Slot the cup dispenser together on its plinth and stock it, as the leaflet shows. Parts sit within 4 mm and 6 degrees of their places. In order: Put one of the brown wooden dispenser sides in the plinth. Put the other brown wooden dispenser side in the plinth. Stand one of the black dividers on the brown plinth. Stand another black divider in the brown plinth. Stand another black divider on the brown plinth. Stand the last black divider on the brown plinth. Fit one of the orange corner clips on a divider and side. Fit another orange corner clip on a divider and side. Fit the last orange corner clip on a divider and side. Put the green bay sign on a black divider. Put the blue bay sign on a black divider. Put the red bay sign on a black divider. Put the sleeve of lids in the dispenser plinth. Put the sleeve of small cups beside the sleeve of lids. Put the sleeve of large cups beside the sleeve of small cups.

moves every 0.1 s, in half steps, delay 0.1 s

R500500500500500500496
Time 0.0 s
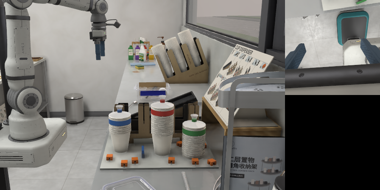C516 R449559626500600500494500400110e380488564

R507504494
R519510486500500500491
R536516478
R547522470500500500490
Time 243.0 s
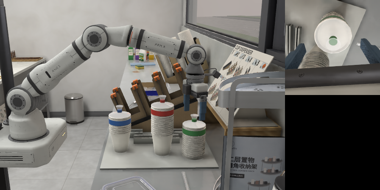C516 R547603536500600500533500406110e457528550

R502566500500500500497
R502564500
R502548500
R502532500
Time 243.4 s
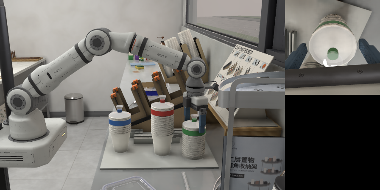C516 R548616536500600500533500406104e459531550

R500514500
hold
R500498500500500500497
hold
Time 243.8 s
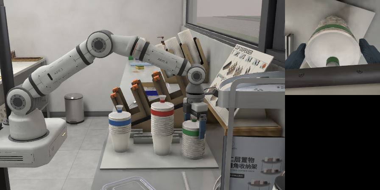C516 R548621536500600500533500406104e460533550

hold
hold
R498500500500500500497
hold
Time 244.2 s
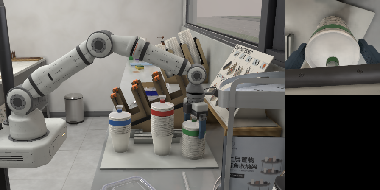C516 R548620536500600500533500406101e460533550

R500500500500500500497
hold
R500500498500500500497
hold
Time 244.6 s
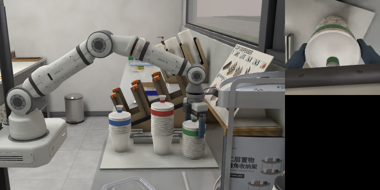C516 R548621536500600500533500406095e461533550

R500498500500500500497
hold
R500500500500500500497
hold
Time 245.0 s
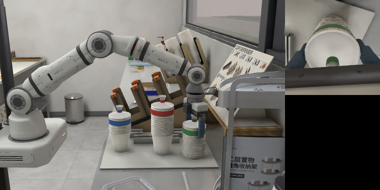C516 R548620536500600500533500406089e461533550

hold
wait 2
R498486500
R498470500
R500440500
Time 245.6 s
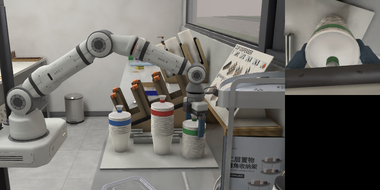C516 R548619536500600500533500406088e460533550

R498418500
R498400500
R498392500
R500388500
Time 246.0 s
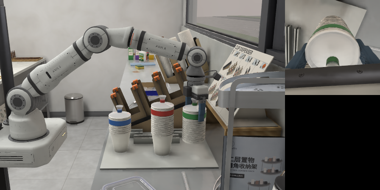C516 R548601536500600500533500406088e457529550

R498390500
R495390505
R488392511500502498500
R478398521499502496500
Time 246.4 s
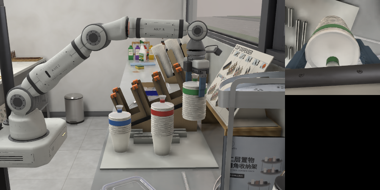C516 R547578537500600500533500406088e456526551

R466402532499504496500
R452414545501506494500
R442430555501508494500
R432446564500508492500
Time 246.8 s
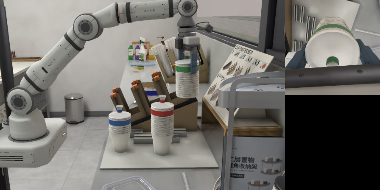C516 R540559545504600500530499405088e448517554

R429462570500508492500
R426474573502508491500
R424482576502508489500
R422490576502510489500
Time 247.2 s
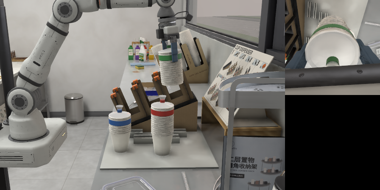C516 R525551560511599500524497403088e428502561

R422494576502510491500
R424500576502508491500
R424504574502508491500
R422508574502510491500
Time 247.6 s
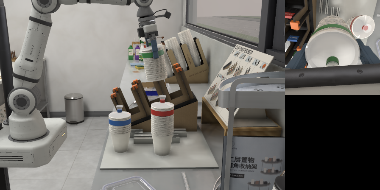C516 R508551576518598500517497401088e408493565

R424512576502510491500
R426518573502508491500
R426522573504508491500
R426526573504508489500
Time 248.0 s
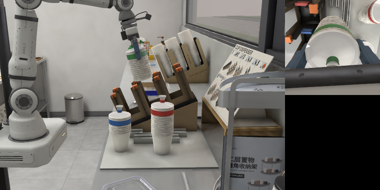C516 R492554592525597499510497401088e391489565

R426528573502508491500
R428530573502508491500
R429530570504508491500
R434532565504508491500
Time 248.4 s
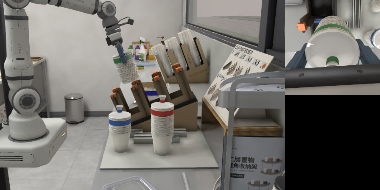C516 R477560608533595499503498400088e379488563

R447534556505506493500
R473536536
R495530515502502500500
R505518503
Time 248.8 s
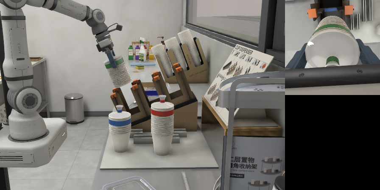C516 R468568617537593500500500400088e376488561

hold
hold
hold
R504510499
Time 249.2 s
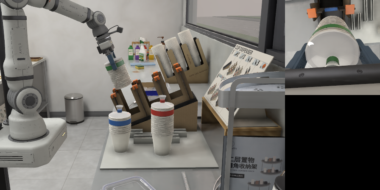C516 R468569618537593500499500400088e377488561

R508526498
R516550499
R524568499
R529580500
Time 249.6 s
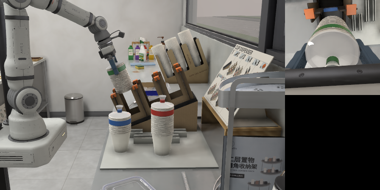C516 R470577617536593500499500400088e380488563

R531582502
R533582501
R533582501
R531578500
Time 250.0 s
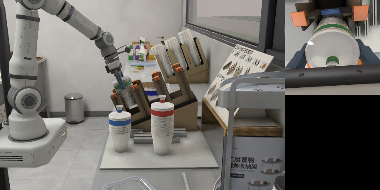C516 R477594617536593500499500400088e390489571

R529570500
R520554500
R514538499
R508526500
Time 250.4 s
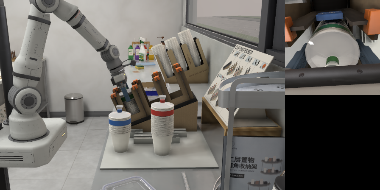C516 R482608617536593500499500400088e402492578

R506522501
hold
hold
R500500498
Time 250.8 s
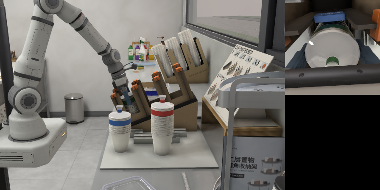C516 R484612618536593500499500400088e405494580

hold
R500502498500500500516
hold
hold
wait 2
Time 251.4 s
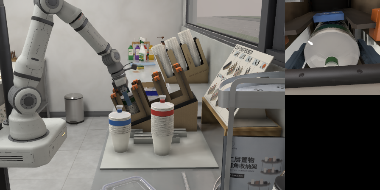C516 R484612617536593500499501400101e405494580

hold
hold
hold
R496488501
R490474500
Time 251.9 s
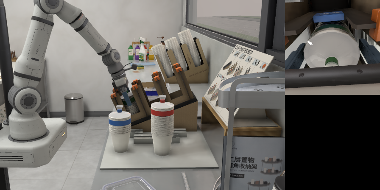C516 R483612617536593500499500400104e405494580

R480452500
R473432498
R468418486498500502500
R469414472499500504503
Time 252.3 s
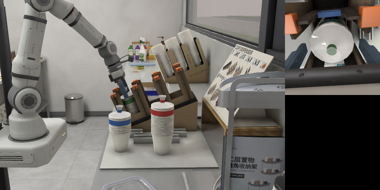C516 R479600617537593500499500400104e398491575

R478426445500500510500
R488442423501500514504
R494460407499500516500
R499472400499500516500
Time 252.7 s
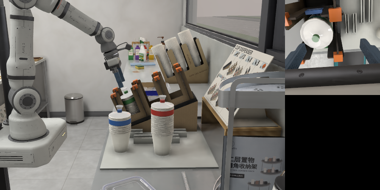C516 R475586604530596500499501400108e385488566

R501486398499500516500
R502496395497500517500
R502510397497500517500
R502522397497500517500
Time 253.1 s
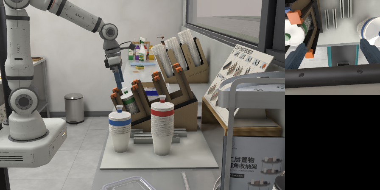C516 R475583583518598500500500400108e381488563

R501532400497500517500
R501538402499500516500
R501540410499500515500
R502538422499502513500
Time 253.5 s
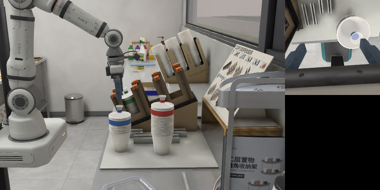C516 R475590562506600501500501400108e387488562

R500528443498502511500
R500516463497500507500
R500508482
hold
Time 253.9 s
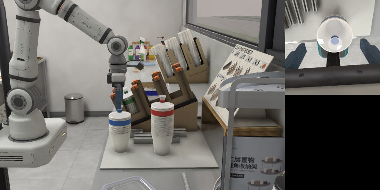C516 R475595552500600500500500400108e394489560

hold
hold
R500510500
R500522500
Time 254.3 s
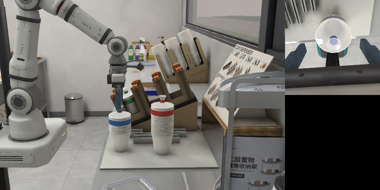C516 R475595552500600500499500400108e395489560

R500542498
R502558498500500500497
R500566498
R500564498
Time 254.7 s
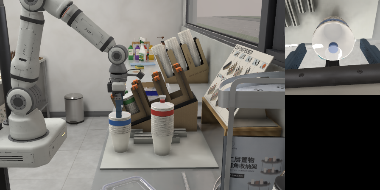C516 R475605551500600500499500400108e400490559

R500550498
R500530498500500500497
R500514500
hold
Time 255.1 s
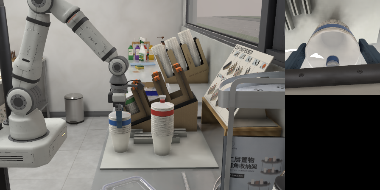C516 R475614551499600500500500400102e407492559

hold
R500498500500500500497
R500500500500500500496
R500500500500500500497
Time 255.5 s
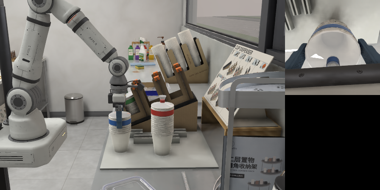C516 R475614551499600500499500400098e407492559

hold
R500498500500500500497
hold
R500500500500500498497
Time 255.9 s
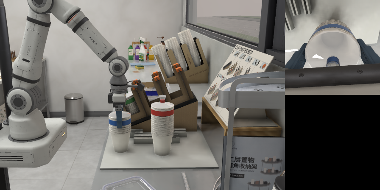C516 R475614551499600500499500400093e407492559

hold
R498500500500500500497
hold
hold
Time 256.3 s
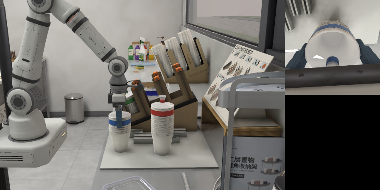C516 R475614551500600500499500400088e407492559

hold
R500486500
R500470500
R500444500
R500420500
